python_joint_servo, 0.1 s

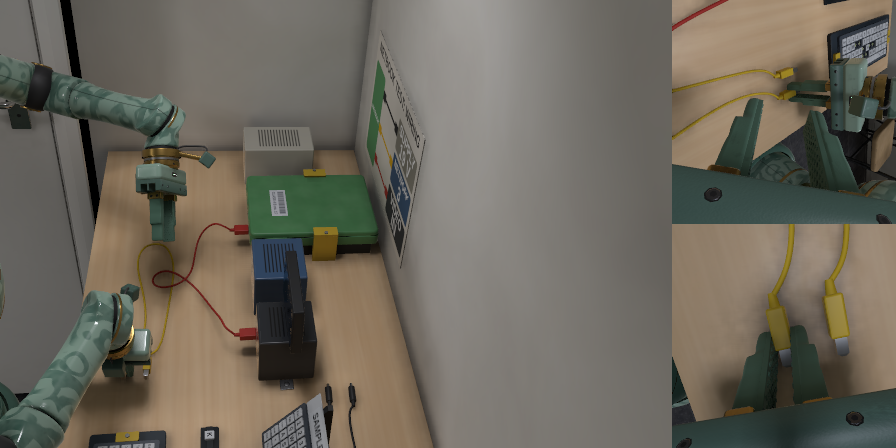R joints 27 27 -64 106 64 -88 7, 319 -47 15, 4 30 -95, 99 -15 -1, 12. L joints 37 43 -45 105 113 -84 36, 408 115 176, -6 -69 -72, -44 -63 64, 33. Torso joints 414. Base. Camera 398 -927 1064, 23 74 -64, 97 -23 8
right.servo_j([0.471, 0.478, -1.125, 1.844, 1.123, -1.540, 0.126])
right.gripper.move(0.012)
left.servo_j([0.645, 0.747, -0.785, 1.828, 1.967, -1.472, 0.633])
left.gripper.move(0.033)
torso.move(0.414)
base.move(0.000, 0.000, 0.000)

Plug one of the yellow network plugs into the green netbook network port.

right.servo_j([0.471, 0.479, -1.107, 1.877, 1.147, -1.586, 0.150])
right.gripper.move(0.000)
left.servo_j([0.645, 0.748, -0.785, 1.829, 1.967, -1.472, 0.634])
